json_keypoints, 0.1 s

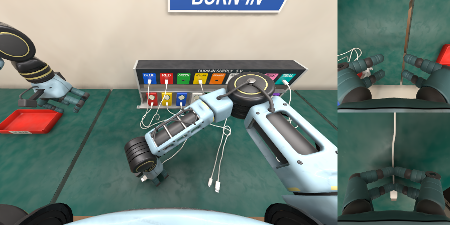R 246 56 12, 6 -8 -99, -77 -64 1, 0, tips 19 -5 109, 19 6 109, -19 5 109, -19 -6 109. L 400 347 211, 0 0 -100, -1 100 0, 34, tips 19 25 110, 19 -25 109, -19 -25 109, -19 25 110. Base. Head 0 50. Camera 130 2 520, 64 0 -77, 0 -100 0
{"right": {"points": [238.5, 66.1, 131.1, 253.4, 62.6, 11.6, 238.0, 49.7, 11.8], "thumb": [18.6, -5.4, 108.9], "index": [18.6, 6.3, 108.8], "middle": [-18.6, 5.5, 108.7], "ring": [-18.6, -6.1, 108.6]}, "left": {"points": [400.1, 346.7, 330.7, 399.9, 373.6, 210.7, 400.3, 319.9, 210.7], "thumb": [18.6, 25.0, 109.6], "index": [18.6, -24.9, 109.5], "middle": [-18.6, -25.2, 109.4], "ring": [-18.6, 25.2, 109.5]}, "base": [0.0, 0.0, 0.000], "head": [0.001, 0.874]}

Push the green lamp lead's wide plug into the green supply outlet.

{"right": {"points": [238.5, 66.2, 146.7, 253.4, 62.7, 27.2, 237.7, 49.6, 27.4], "thumb": [18.6, -0.9, 105.9], "index": [18.6, -0.2, 104.3], "middle": [-18.6, -0.1, 104.6], "ring": [-18.6, 0.4, 104.1]}, "left": {"points": [400.0, 346.8, 330.7, 399.8, 373.8, 210.7, 400.2, 320.0, 210.7], "thumb": [18.6, 24.9, 109.9], "index": [18.6, -25.4, 109.9], "middle": [-18.6, -25.5, 109.4], "ring": [-18.6, 25.5, 109.5]}, "head": [0.000, 0.873]}
